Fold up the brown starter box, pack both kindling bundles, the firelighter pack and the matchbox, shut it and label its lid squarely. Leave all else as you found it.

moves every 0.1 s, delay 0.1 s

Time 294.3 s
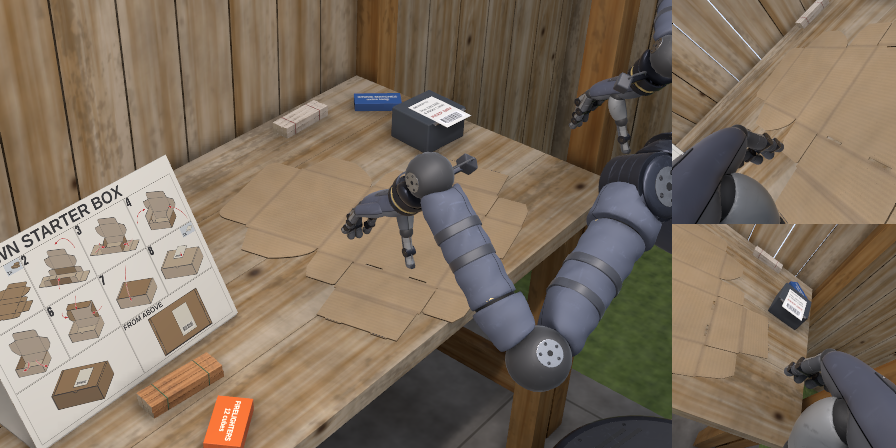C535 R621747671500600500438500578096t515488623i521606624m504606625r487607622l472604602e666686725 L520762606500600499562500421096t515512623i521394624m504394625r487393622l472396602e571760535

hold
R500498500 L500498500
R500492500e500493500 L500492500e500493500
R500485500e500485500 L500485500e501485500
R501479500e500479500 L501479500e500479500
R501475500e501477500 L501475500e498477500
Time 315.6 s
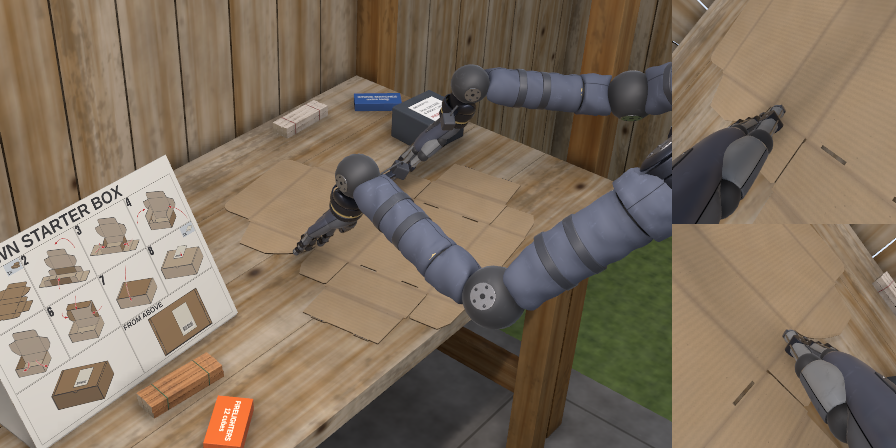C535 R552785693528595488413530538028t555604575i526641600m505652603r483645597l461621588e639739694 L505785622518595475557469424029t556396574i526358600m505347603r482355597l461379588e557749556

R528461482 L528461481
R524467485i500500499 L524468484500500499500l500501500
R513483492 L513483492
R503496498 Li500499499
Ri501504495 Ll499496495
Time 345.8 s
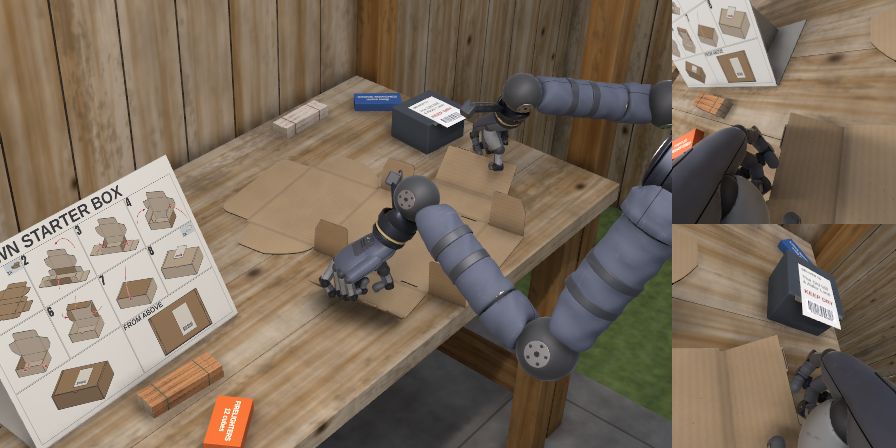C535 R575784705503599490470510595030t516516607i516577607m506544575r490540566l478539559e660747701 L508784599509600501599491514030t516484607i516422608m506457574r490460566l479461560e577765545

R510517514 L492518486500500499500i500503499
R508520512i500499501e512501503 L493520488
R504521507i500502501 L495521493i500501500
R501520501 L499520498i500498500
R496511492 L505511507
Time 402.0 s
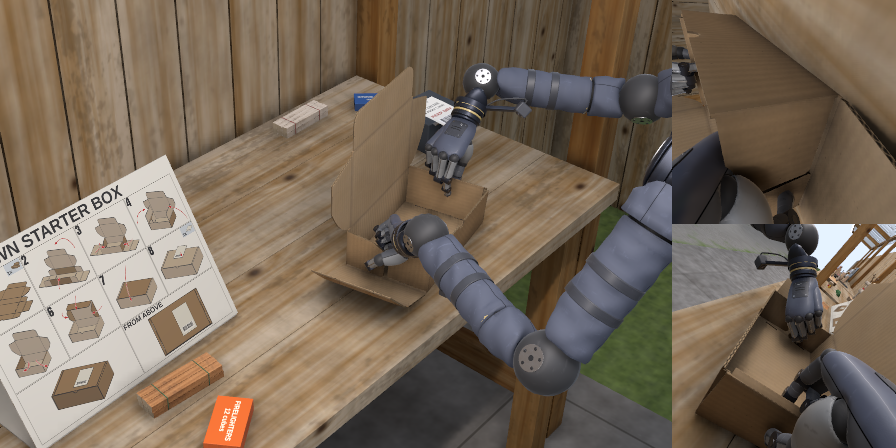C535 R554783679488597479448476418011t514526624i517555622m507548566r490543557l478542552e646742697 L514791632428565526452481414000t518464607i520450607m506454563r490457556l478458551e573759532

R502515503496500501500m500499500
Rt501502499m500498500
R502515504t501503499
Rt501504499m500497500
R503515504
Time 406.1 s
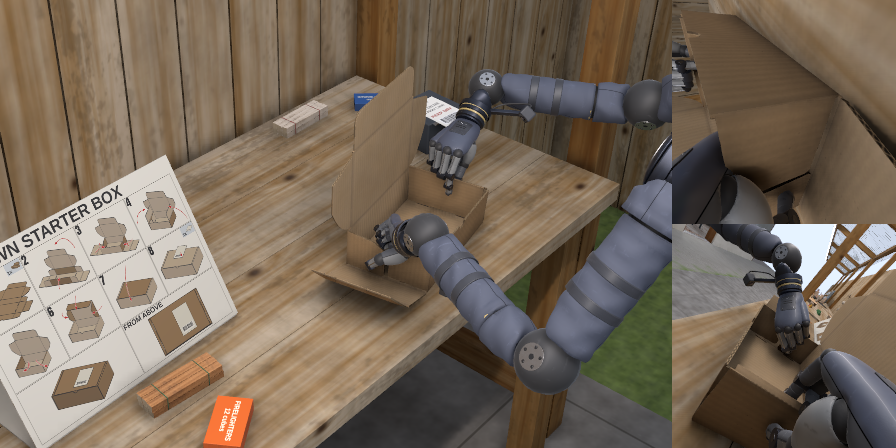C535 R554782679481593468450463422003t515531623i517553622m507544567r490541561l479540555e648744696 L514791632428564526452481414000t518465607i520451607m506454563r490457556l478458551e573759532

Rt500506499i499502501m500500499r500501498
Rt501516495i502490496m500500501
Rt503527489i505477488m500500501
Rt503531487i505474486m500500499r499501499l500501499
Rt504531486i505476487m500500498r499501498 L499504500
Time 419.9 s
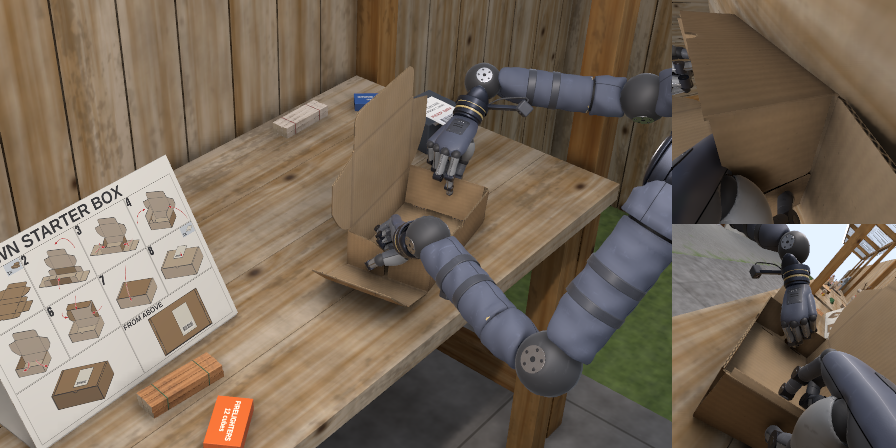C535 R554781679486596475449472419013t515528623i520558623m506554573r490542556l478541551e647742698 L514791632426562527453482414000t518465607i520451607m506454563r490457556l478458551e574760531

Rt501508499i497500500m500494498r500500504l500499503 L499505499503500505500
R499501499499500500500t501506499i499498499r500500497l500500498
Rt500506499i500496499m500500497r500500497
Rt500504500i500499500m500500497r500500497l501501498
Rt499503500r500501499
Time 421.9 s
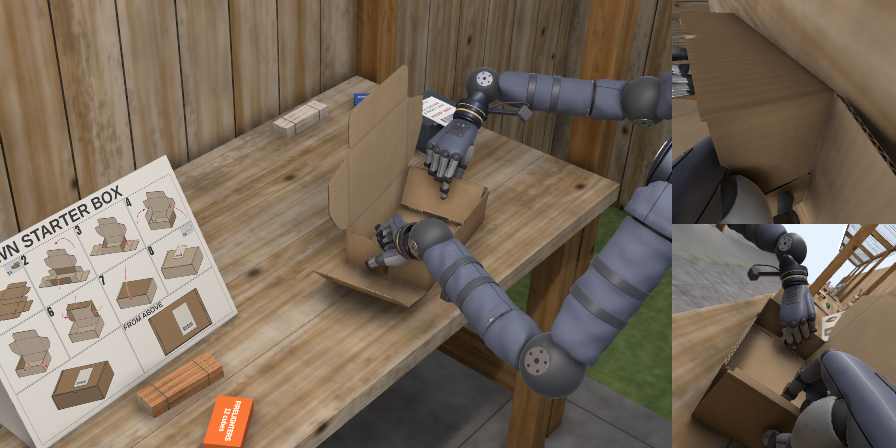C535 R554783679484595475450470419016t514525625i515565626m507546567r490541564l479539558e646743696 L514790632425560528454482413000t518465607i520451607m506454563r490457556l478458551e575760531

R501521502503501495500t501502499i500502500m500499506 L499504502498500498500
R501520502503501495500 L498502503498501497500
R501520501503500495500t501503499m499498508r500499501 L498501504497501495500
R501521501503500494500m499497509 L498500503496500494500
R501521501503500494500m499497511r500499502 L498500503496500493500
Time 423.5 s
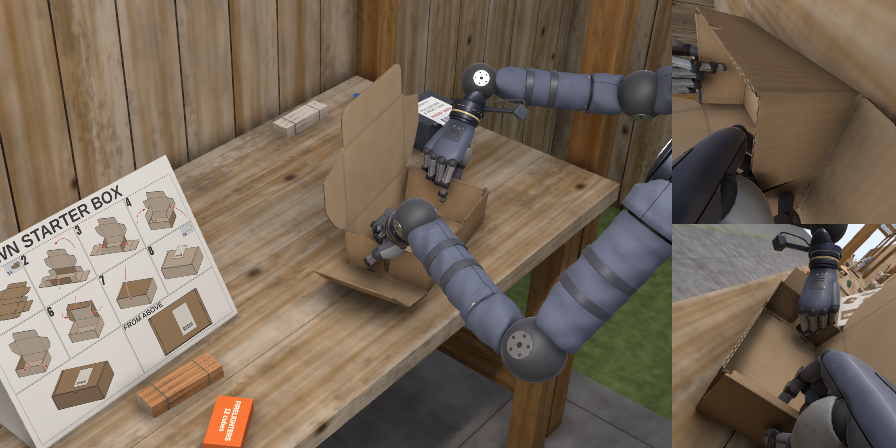C535 R554783679491599490448487416013t515526625i515567626m506540567r490540567l478539559e644740697 L514790632435573521450481415000t519465607i520451608m507454563r490457556l478458551e569757536

R500523499501499495500r500500499 L498505499505500508500
R500523499501500495500m500508521 L498505499505500508500
R500522499m500509522 L497505500504500508500
R500520499 L497504500503500507500
R500516499499499496500m498510522 L497504500502500504500
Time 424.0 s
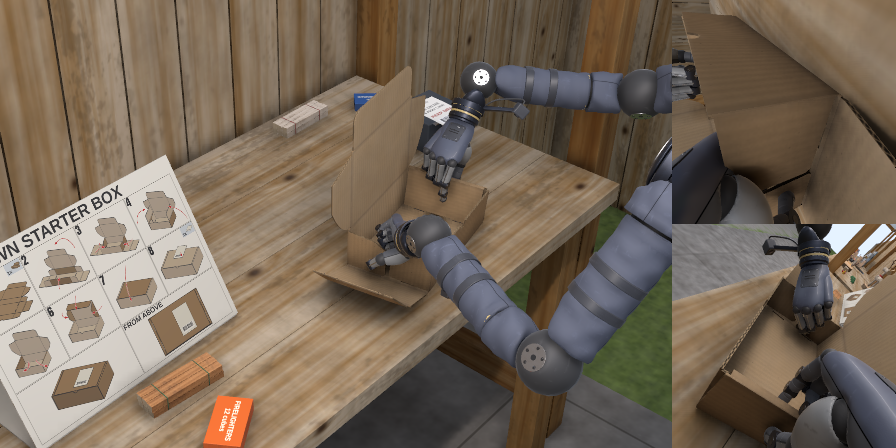C535 R554783679493599492447489416012t515528624i515567626m508541569r490540567l478539559e644740698 L515790632426562527453482414000t518465607i520451608m506454563r490457556l478458551e574759531

R500512499498499497500t500500499
R500508500496499499500t500498500m497510520
R501507501495500500500t500497501
R500503503m499505508 L497505499
R500504502498500499500m500503506
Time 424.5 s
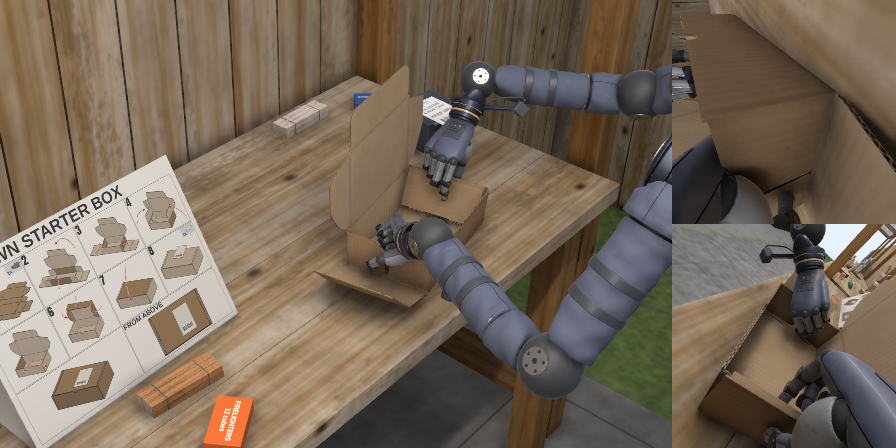C535 R554783679492599487448485416017t515526624i515567626m505549586r490540566l478539559e645740698 L514790632425561528453482413000t518465607i520451607m506454563r490457556l478458551e575760530

R500505502m500501504 L498505500
Rm500499501
R500505501t500506500i500495500m500494492
R500504501499500500500i500499500m501493488
R500503502t500506500m501494488
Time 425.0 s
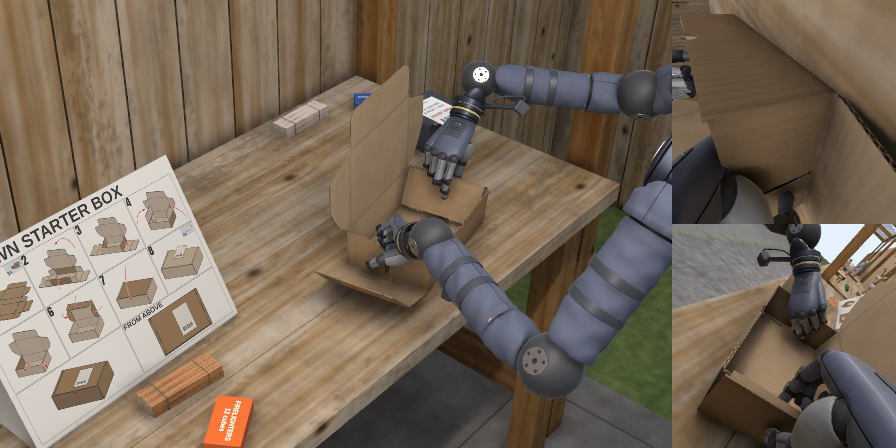C535 R554782679492599486448484416016t515527625i516566626m505550586r490540566l478539559e645740698 L514790632425560528453482413000t518465607i520451607m506454563r490457556l478458551e575760530

R501503503498500500500t501509497i501492497m501496493r500500499
R501503503498500501500t502523492i503478492m500498495r500500497l500500498
R501503504498501501500t504534485i506468486m500498495l501500497
R502502504497501501500t504537483i505473487r500500497
R502502505497501501500t505538482i503484492m500497495r500500497l501501497
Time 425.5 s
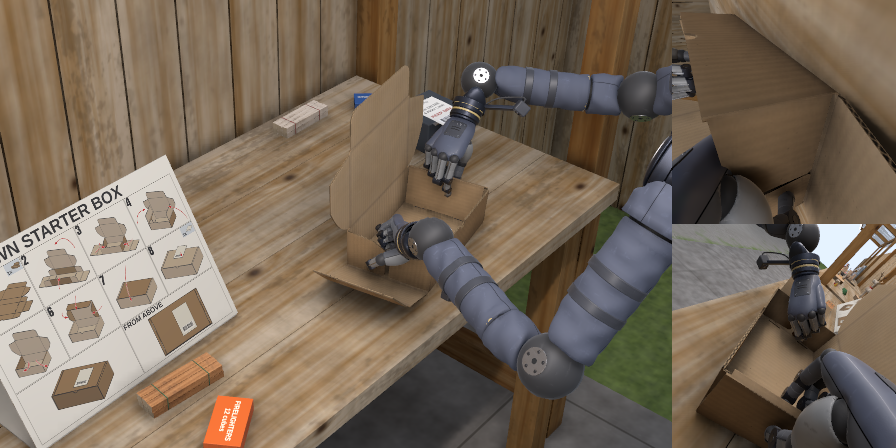C535 R554783679491598484449481416005t515530624i517551621m506548577r490540564l479539558e645741698 L514790632425561528453482413000t518465607i520451607m506454563r490457556l478458551e575760531

R501501504497501501500t505536483i503487493m501497494r500500497
Rt505534484r500500497l500500498 L497505499
Ri503486493r500500497l500500498
Rm500496494l500500498 L498505499
Rr500501497l500501498
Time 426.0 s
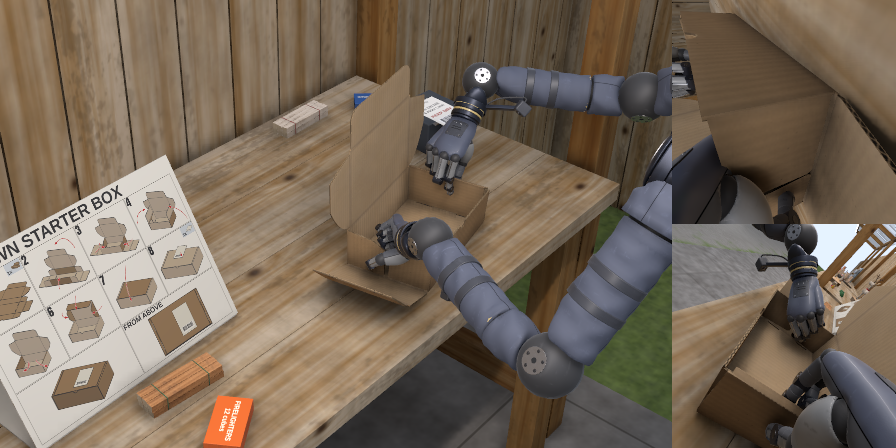C535 R555783679490598482449479417004t515531624i517550621m506550577r490540560l479540554e646741698 L514790632425561528453482414000t518465607i520451607m506454563r490457556l478458551e574759531

Rt505534484l500501498
Rm500496494
R500502503r499501499l500501499
R501506504499501500500t505535484l500501499
R501510504500501500500t505534484i503486493m501497494r500501499
R501514504501501499500r500501499
R501517504502501498500m501497494r500502499
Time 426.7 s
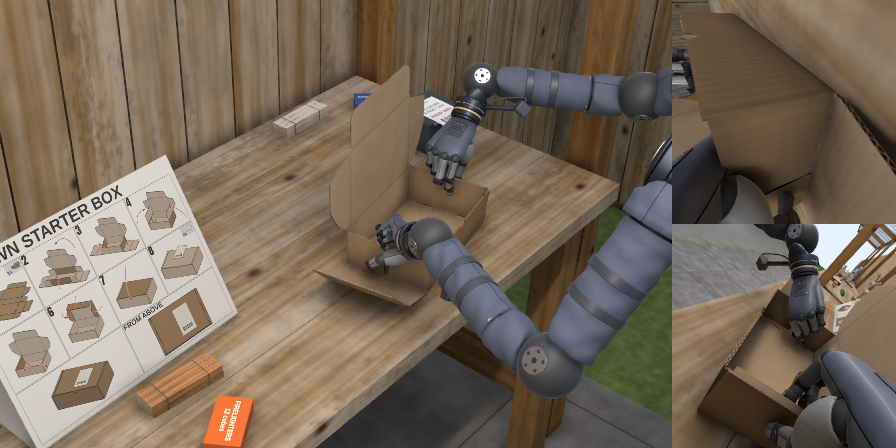C535 R555783679490598483449480416004t515532624i517551622m505551575r490542557l478542551e646741698 L514790632425560528453482413000t518465607i520451607m506454563r490457556l478458551e574759531

R501519504501501497500t504532485i504481489m500497494
R501521503500501498500
R501522503500501498500 L498505500
R501522503500501498500
hold
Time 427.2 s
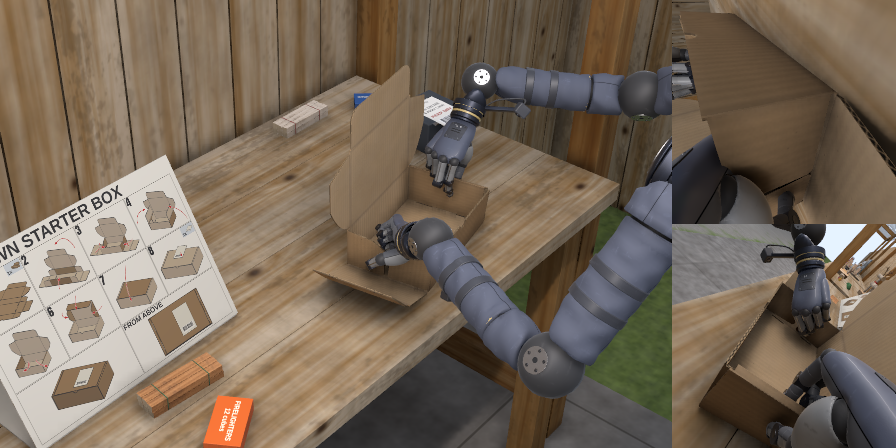C535 R555784679492599488448485416004t516533623i517551621m506553572r490543556l478542551e645740697 L514790632425560528453482413000t518465607i520451608m506454563r490457556l478458551e574759531

hold
Rt503531488i503482491m500497498
R502518504t501516495i501491496m500499500
R501515504t500499500i499500500m500500501
R501513504t500498500i500501500
R501510503497501500500t500498500i500502500m500499501
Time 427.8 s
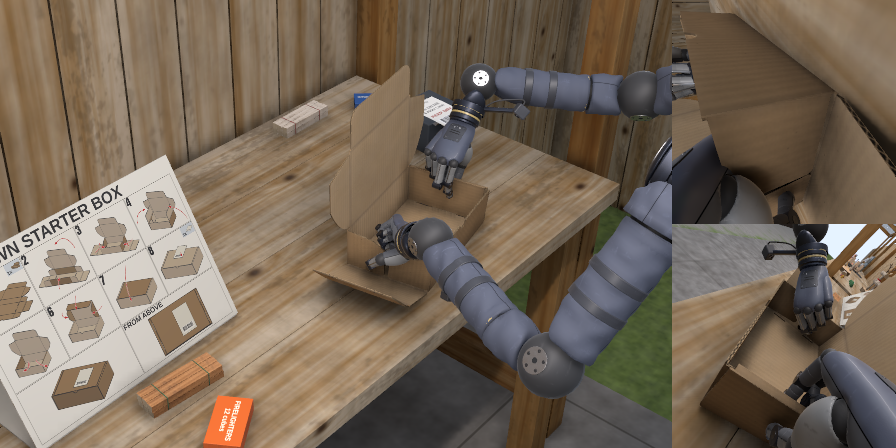C535 R554785679493599489448487415008t515530623i517551622m505554571r490544555l478542551e644740697 L514790632425560528453482413000t518465607i520451607m506454563r490457556l478458551e574759531

R501507503
R501505503
R501504503e500497503
R501502503r500499501 L498505500
Rt501501499
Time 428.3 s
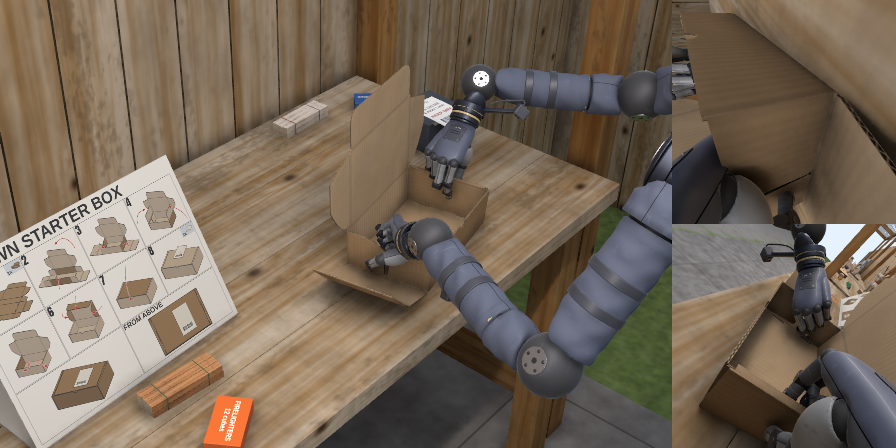C535 R554785679492599487448485416010t515528623i517553621m505554571r490544555l478542551e645741698 L514790632425561528453482413000t518465607i520451607m506454563r490457556l478458551e574759531

R501501503
R500500503499500499500i500499500m500499499 L498505498
R500499503t500499501i498510503m501489502r500497510l501497509
Rt500503501i499506503m501490502r500497509l501497508 L498505499
Rt500507500i500501501m501493499r500499504l501499504
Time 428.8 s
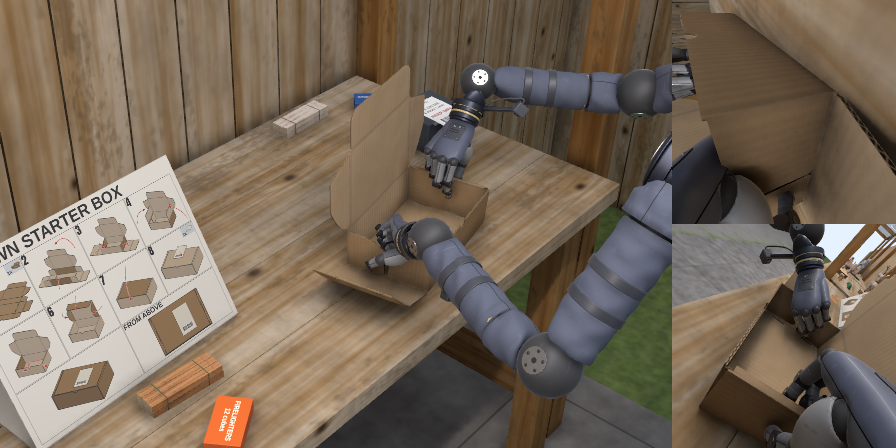C535 R554784679493599486448485416011t516528623i516557623m506549574r490541561l479540555e645740698 L514790632425561528453482413000t518465607i520451607m506454563r490457556l478458551e574759530

Rt499501501i499506502m500496498r500500502l500500502
Rt499501500i499506501m500496498r500500502
R502503504499501500500r500500502
R502501505498501501500m500495498r500500501l500500501
R502500506496501502500t500503500m500495497
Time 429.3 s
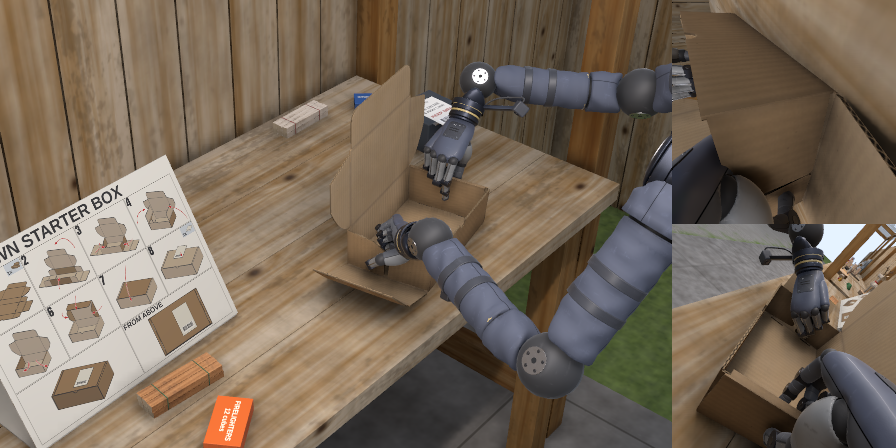C535 R554783679493599486448484416014t515526625i515564625m506546576r490540566l479539559e645740698 L514790632425561528453482413000t518465607i520451607m506454563r490457556l478458551e574759531

R502500506496501502500
R502501506497501501500t500504499m500496497
R502506505t500504499m501496497
R502510503
R501514501500500499500t500499500m500499499
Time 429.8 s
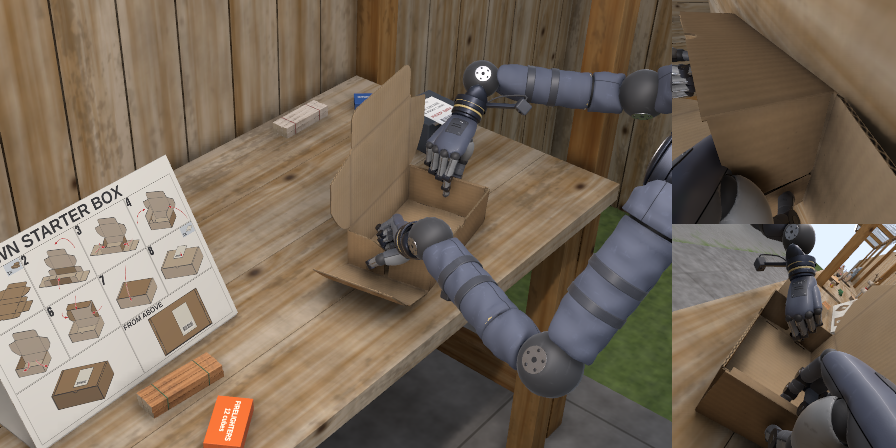C535 R555782680490598482448479417009t515530624i515565625m506542572r490540566l478539559e646740699 L514790632425561528453482414000t518465607i520451607m506454563r490457556l478458551e574759531

R501518501502500498500m500499500
R501521501503500497500m500500503
R502523502503500496500m500499506
R502523502504500495500m499501507
R502524502504500495500m499500510
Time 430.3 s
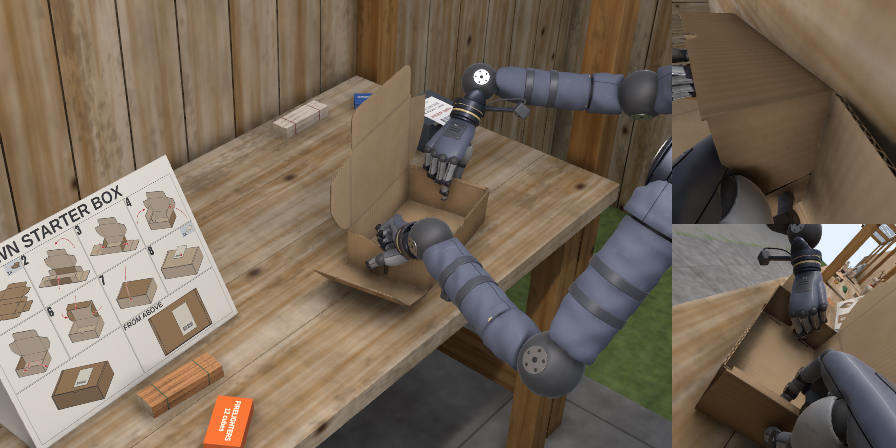C535 R554784679491599486448483416011t515527624i515565625m507542565r490540566l478539559e645740698 L514790632425560528453482414000t518465607i520451607m506454563r490457556l478458551e574759531

R502523502504501495500m499500512
R502522502503501495500m500500514r500500501
R503518503t500502500m500500515
R503515503499500497500m500501516
R502515502t500501500m499503514
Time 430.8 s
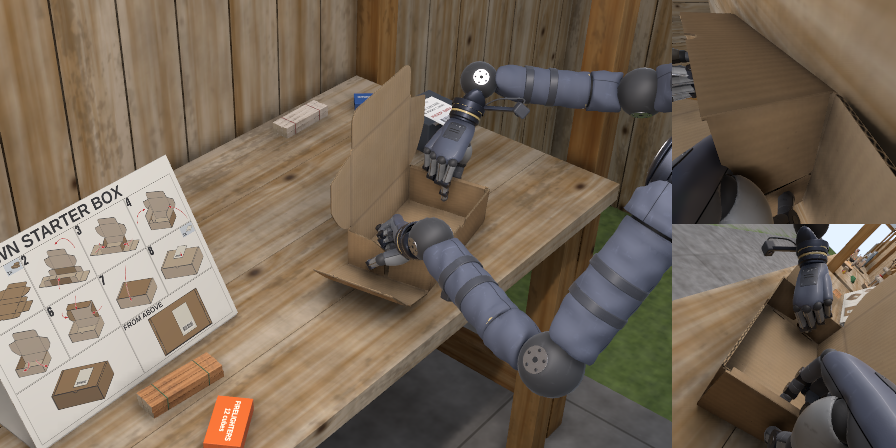C535 R554783680493599492447489416010t515528624i515565625m507541566r490540566l479539559e644739698 L514790632425561528453482414000t518465607i520451607m506454563r490457556l478458551e574759531

R502516502m499504515
Rt500499500m499504515
Rm499504515
Rm499504515 Lt502483490i503512492
Rm499504516 Lt501494497i501504498
Rm499505516 Lt500501500i500499500
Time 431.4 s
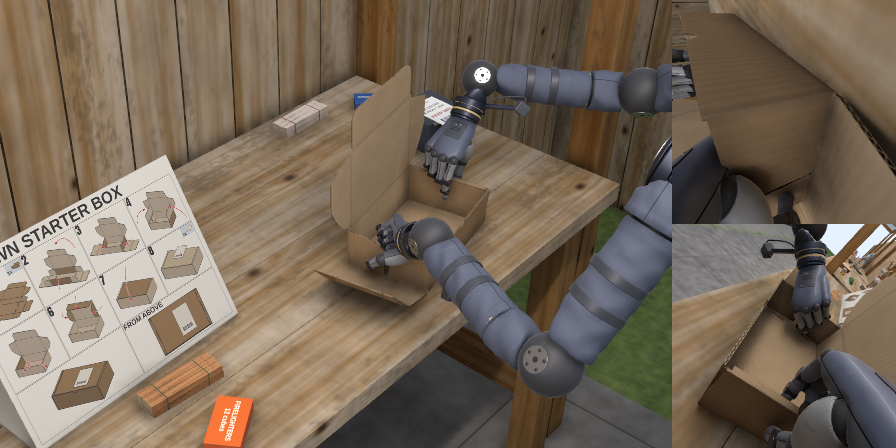C535 R555783680492599491447488416010t515528624i515565625m506541570r490540566l479539559e645739699 L514790632425560528453482414000t518465607i520451607m506454563r490457556l478458551e574759531

Rm499504515 Lt500502500i500498501
Rm499504516 Lt500503500i499497501
Rm499505516 Lt500504499i499496501
Lt500507500i499489500m500502504r500502503l500501503
Rm500506516 Lt500507501m500501506r500501503
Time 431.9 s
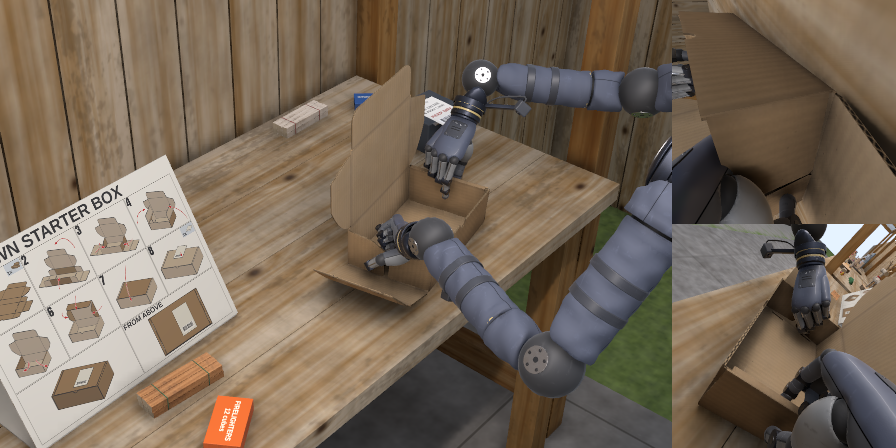C535 R555783680492599491447488416010t515528624i515565625m506541571r490540566l479539559e645739699 L514790632425560527453481413003t518469607i519448608m506455563r490457556l478458551e574759531

Lt499504499i499493499m500500506r500502507l501502506
Rm500506517 Lm500500506r500500504l500501503
Rm499507517 Lm500500505r500500504
L496506501t499499499m500501504r500500502l500500502
Rm498507517 L495506502t500498499m500500502r500500502
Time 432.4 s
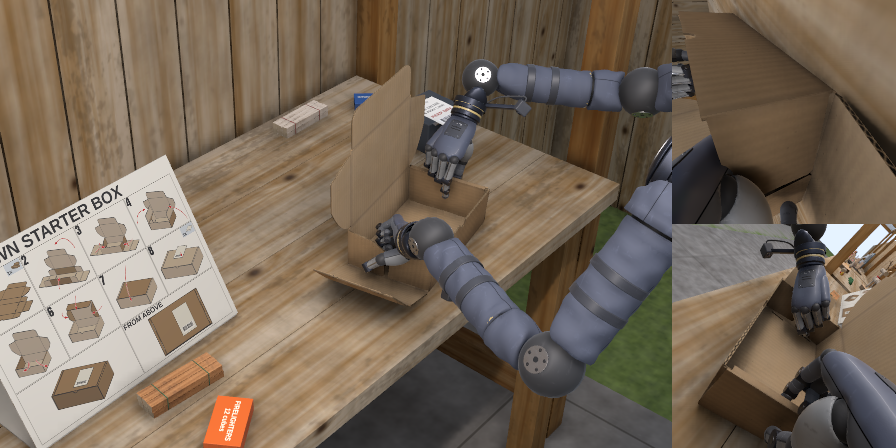C535 R555783680492599491447488416010t515528624i515565625m507541571r490540566l479539559e645739699 L514790632425560527453481413013t517475606i518438607m507456571r490459563l478460556e574759531

Rm498508517 L494507502m500500502r500500502e504504502
L493508502t500498500r500501501l500500502
Rm499508517 L493508502t500498500r500501501
Rm500508517 L493508502r500501501
Rm500508517 Lt500499500l501500501
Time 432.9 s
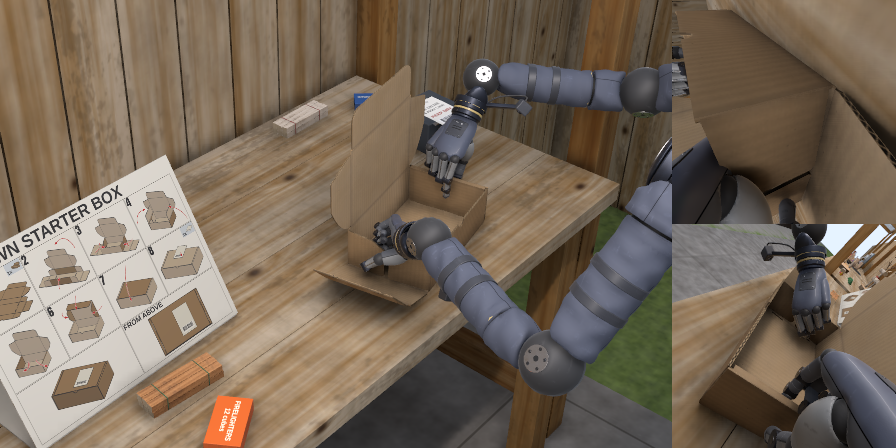C535 R555783681492599491447488416011t515528624i515565625m505542573r490540566l479539559e645739699 L513791633425560527454481413011t517473606i518438607m507456574r490459565l478460559e574760532

R499519498500499496500
Lt500500501
hold
Rt500504500i500496500m499504509 Lt499507502i499493500
R498520497t500505500m500501503 L495506500t496518505i498485500
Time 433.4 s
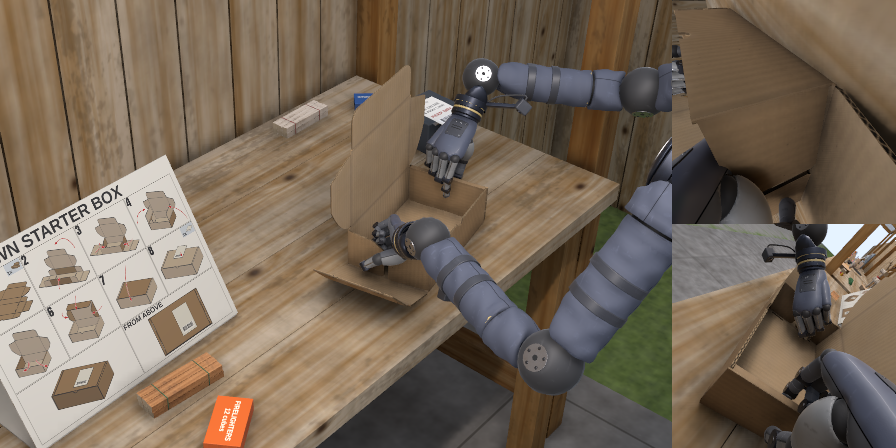C535 R555782681492599491447488416011t515528624i515565625m507543573r490540566l479539559e645739699 L513791633425560527454481413010t517472606i518438607m507456574r490460566l479461560e574760533

R498520496i500495500m500501502 L495504500t497517505i498485500
R499518497t500504500i500495500 L496500500t496516504
Rt500499500i501495500 L496494500t497510502
R501516499i501495500 L497484500499499499500t498507501
Rt500501499i500495500 L499476501496496495500t501499499
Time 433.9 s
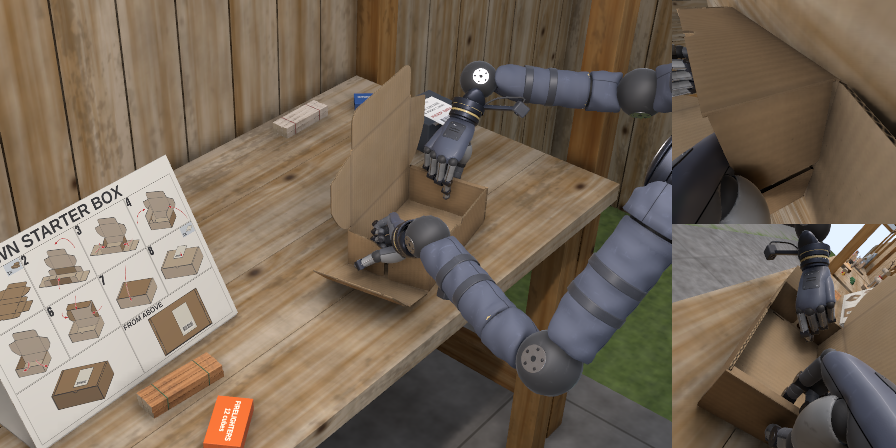C535 R554783680493599491448489416006t515530625i516558626m507543567r490540566l479539559e644739698 L512789632425560527454481413041t512495612i516422608m507456575r490460566l479460560e574760532

R502516499i500495500m499501508 L501472502493493492500t503491496
Ri500495500 L502469502491491489500t504489495
R502516498t501510498i501493497m499501507r500500499l500500499 L502467501490490488500t502492496
Rt502522493i503483491m500501505r500500497l500500498 L501469500491491488500
R502515498t504533486i506473483m500501502l501500497 L500482500494494492500t500498499
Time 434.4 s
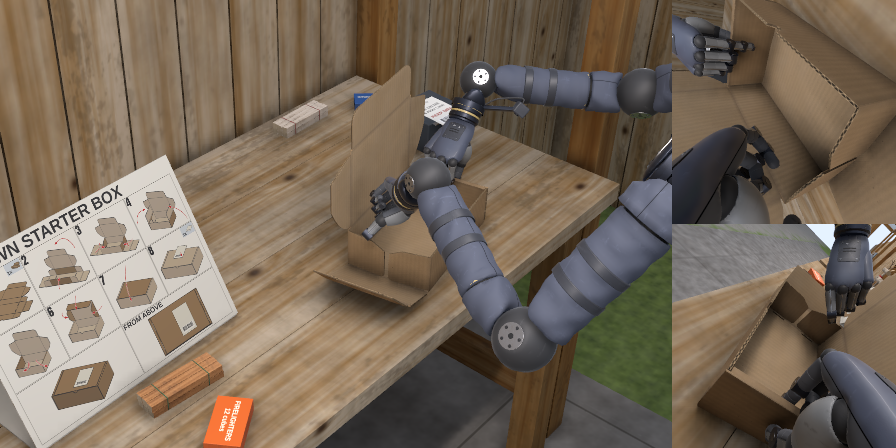C535 R554784680493599491448489416002t515530624i517551625m506543566r490540566l478539559e644739698 L514772632434575506463475410031t516485608i516422608m507456575r490460566l479461560e566756540

R502515498t504535484i505472482m500501500r500500497 L499495500
Rt504535484m500501500r500500497l501501497
R502514498m500499500r500500497
Rm500499500r500500497l500500498
Rr500500497l500500498
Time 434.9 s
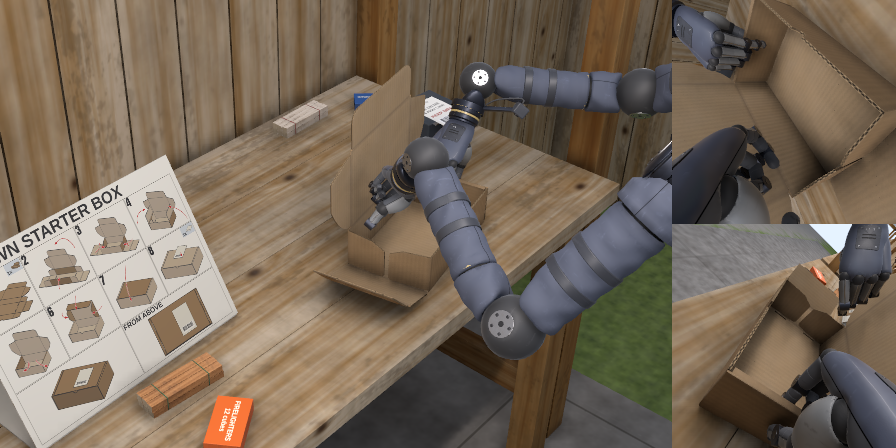C535 R554784679494599491447490416001t513531624i517549624m506546563r490540561l479540555e644739698 L515769631437578501465474410030t515484607i516422608m507456575r490460566l479460560e563754545

L498503501
Rm500499500r500501498l500501498 L497504502
L497504502
hold
Rr499501499l500501499
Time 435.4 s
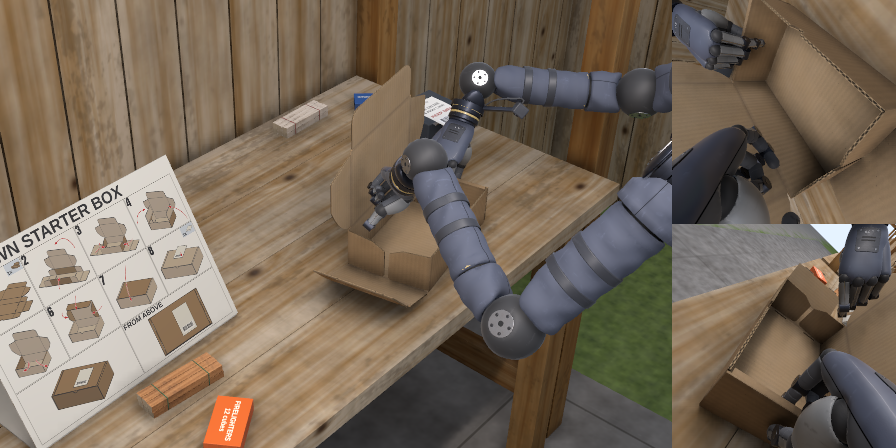C535 R554784679495600492447490416002t513531624i517549623m506546562r490541557l478541552e644739698 L514770632437578501465474410030t515484607i516422608m507456575r490460566l479460560e563754545

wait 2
Rr500501499 Lt501502503i499498505
Lt502508511i498490513
Lt501517516i499479516
Lt500524513i501478511
Lt498520505i501487504
Lt499511500i501494499
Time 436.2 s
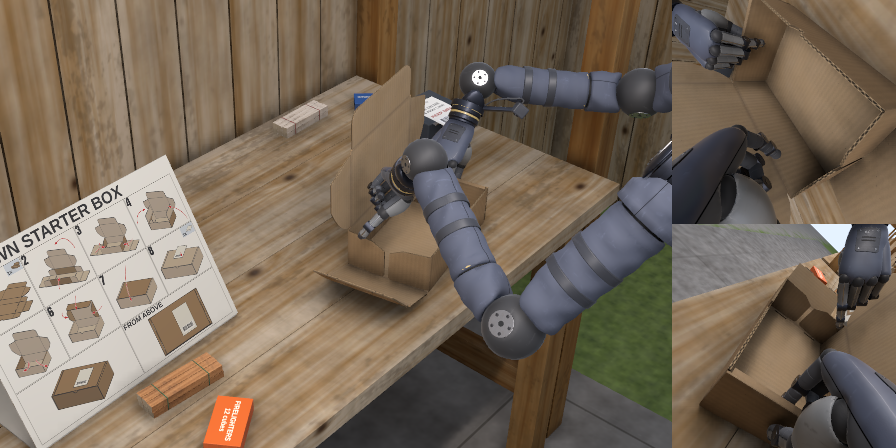C535 R554784679495600492447490416002t513531624i517549623m506546562r490542556l478542551e644739698 L514770632437578501465474410063t517505624i515398625m507456575r490460566l479460560e563754545

Lt499505499
hold
Lt499495501i500502500
L497500495503495498500t500484501i500510500
L496498488507489495500t500485501i500510500e509507492
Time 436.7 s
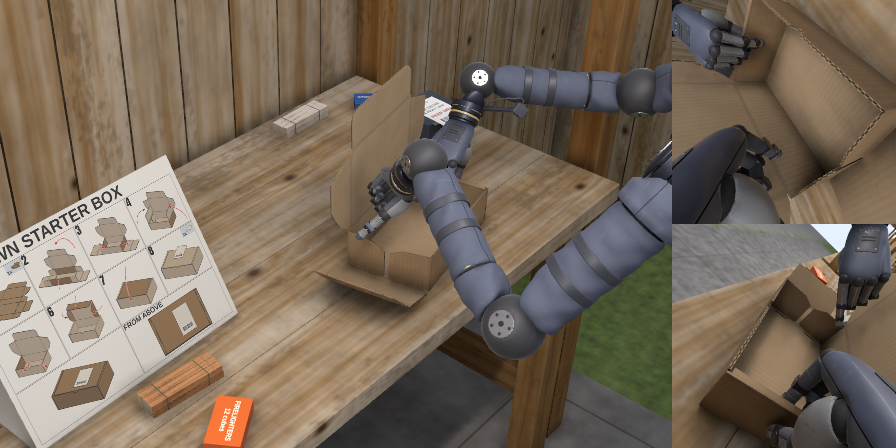C535 R554784679495600492447490416002t513531624i517549623m506546562r490542556l478542551e644739698 L514770631438578501466474409066t515509624i515401626m507456575r490460566l479460560e563754545

L495497485508487494500t500488500e512508491
L495498484508486493500t500488500i500509499
L495498484509485493500t500487500i500511500
L495498484508486494500t500494500i500511500
L495497485508486494500t500496500i500505500
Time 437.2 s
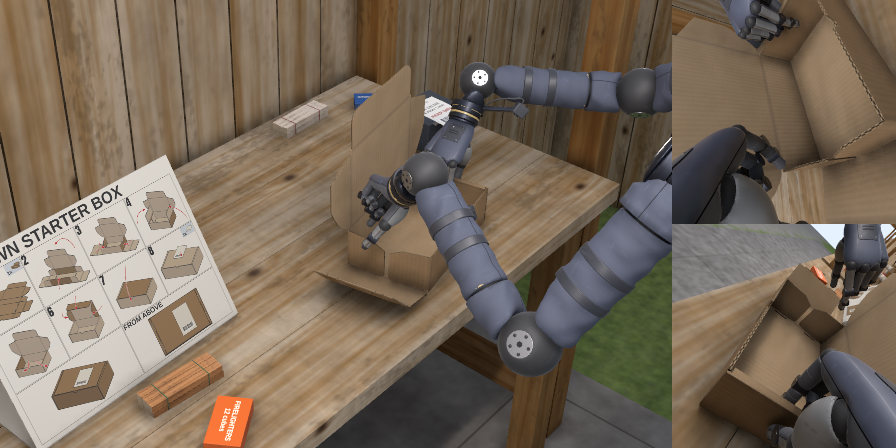C535 R554784679495600492447490416002t513531624i517549623m506546562r490542556l478542551e644739698 L513768623447585500489493401035t515487624i515418625m507456575r490460566l479460560e568758540

L494497485508486494500t500501500
L495498484509486494500t500490499i500509499m500500498r500500498l500500499
L495498484509486493500t500498500i500501500m499500500r499500500l500501500
L495498484508486493500t500492499i500509499m500500499r500500499l500500499
L495498484508486494500t500503500i500496500m500500501r500500501l500500501
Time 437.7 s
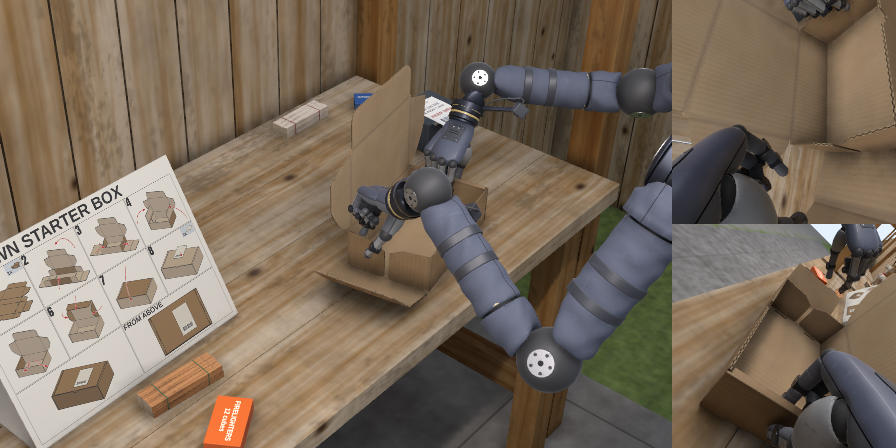C535 R554784679495600492447490416002t513531624i517549623m506546562r490542556l478542551e644739698 L512766614457590502516509402026t515482624i515425625m506456574r490460565l479461559e575761535

L495498485508486494500
L495498484508485494500
L495498484508485494500
L495498484508486493500
L495498484508486493500e512508504
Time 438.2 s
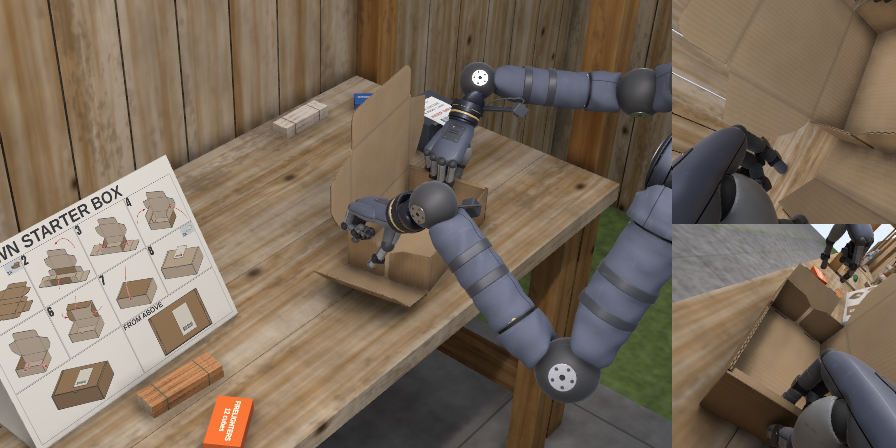C535 R554784679495600492447490416002t513531624i517549623m506546562r490542556l478542551e644739698 L510764605467594506543521412030t515484624i515422625m506456574r490460566l479461560e582764533

L495498484508486494500
L496498484508486494500
L495498484508486494500
L495498484508486494500
L495499484508486493500
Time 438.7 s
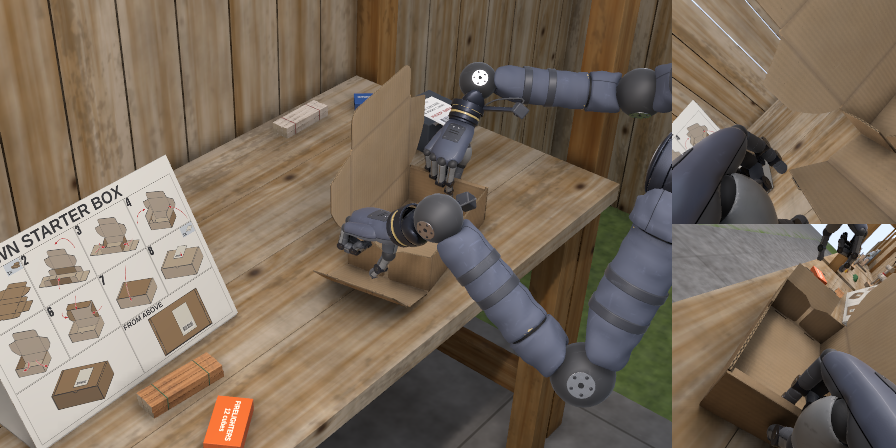C535 R554784679495600492447490416002t513531624i517549623m506546562r490542556l478542551e644739698 L509762596476596514567527431030t515484624i515422625m506456574r490460566l479461560e588768535

L496506485508487494500
L496515487506489495500
L497514492503493497500
hold
L498502501500500500500
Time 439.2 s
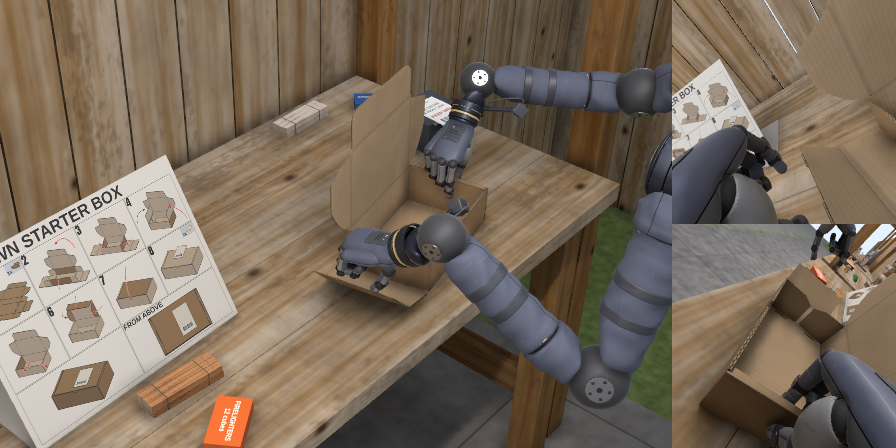C535 R554784679495600492447490416002t513531624i517549623m506546562r490542556l478542551e644739698 L508766589480596521581528449030t515484624i515422625m506456574r490460566l479461560e595771536

hold
L498503501
L497512501501499499500
L495525502504499497500
L493531502506499496500
L492532501508498495500
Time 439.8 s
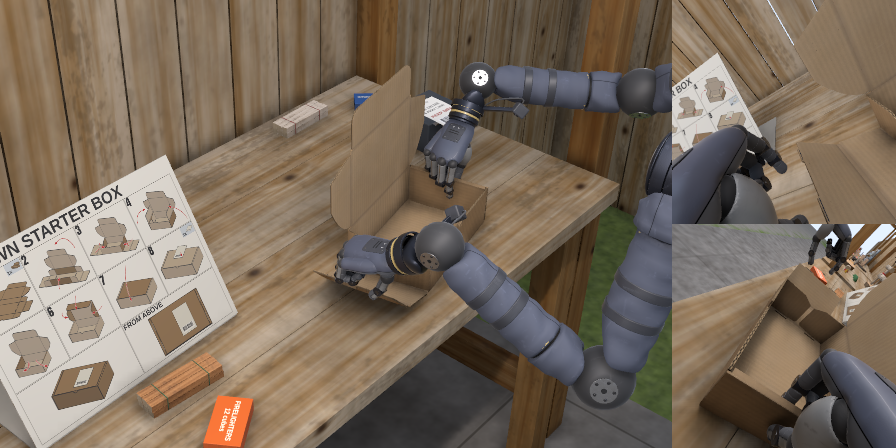C535 R554784679495600492447490416002t513531624i517549623m506546562r490542556l478542551e644739698 L507771590482596523582528450030t515484624i515422625m506456574r490460566l479461560e597772537

L494532501510498494500e511504507
L496530504512500493500
L499522511514502493500
L503513517515504494500
L506503521512505496500
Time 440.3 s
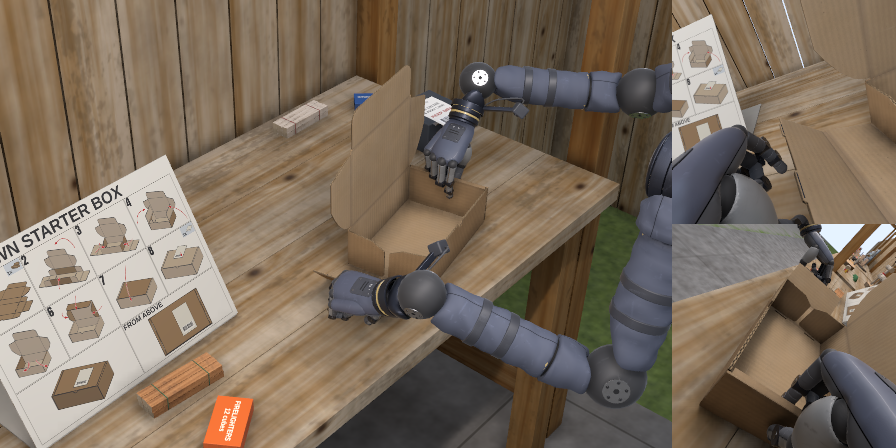C535 R554784679495600492447490416002t513531624i517549623m506546562r490542556l478542551e644739698 L506786592493590543585528456030t515484624i515422625m506456574r490460566l479461560e601773539

L506495523509506498500
L505490523508509501500
L504487521507512503500
L504485519505514506500
L506485517502514509500i500500501
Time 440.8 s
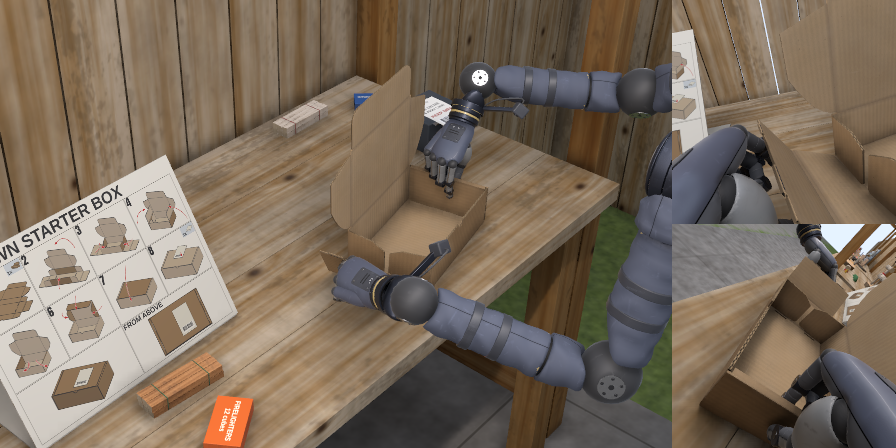C535 R554784679495600492447490416002t513531624i517549623m506546562r490542556l478542551e644739698 L510782605502581559578535449030t515484624i515422625m506456574r490460566l479461560e600773542

L509486517500514511500
L512488520499514511500e494499503
L513490521499515510500i500501500
L513492521499516509500
L511494519498517508500
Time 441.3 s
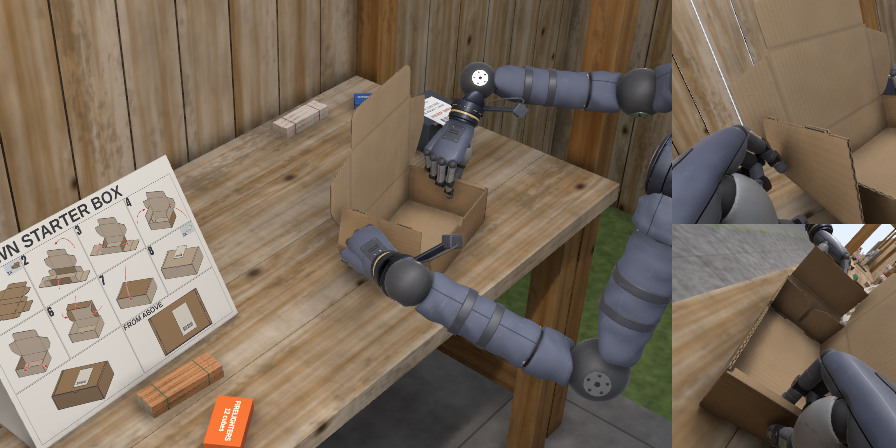C535 R554784679495600492447490416002t513531624i517549623m506546562r490542556l478542551e644739698 L516774614503581559554548431031t515484624i515421626m506456574r490460566l479461560e595772542

L510495518498517507500i501501500
L508499516497517506500
L506503514497518504500
L504507511497518504500
L503509510497518504500
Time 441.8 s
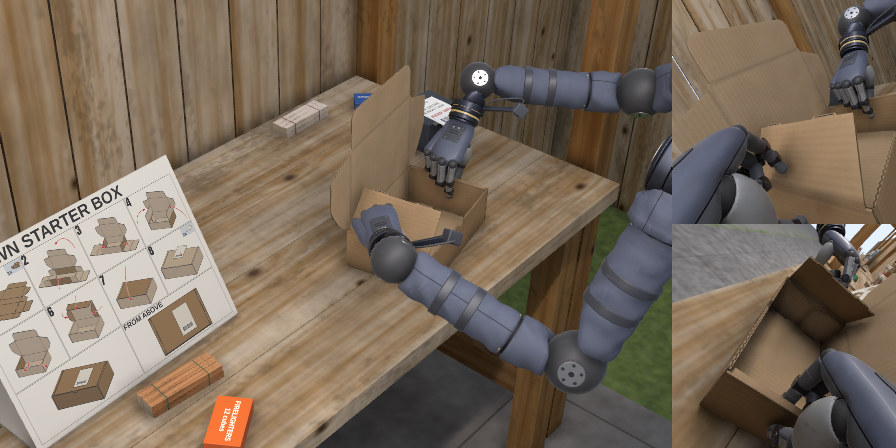C535 R554784679495600492447490416002t513531624i517549623m506546562r490542556l478542551e644739698 L522772623510584553522550416030t515484624i515423626m506456574r490460566l479461560e585769543

L504509510496518504500
L504508509495518505500i501501499
L505507509495518506500
L505507508495517505500
L503505505496511503500
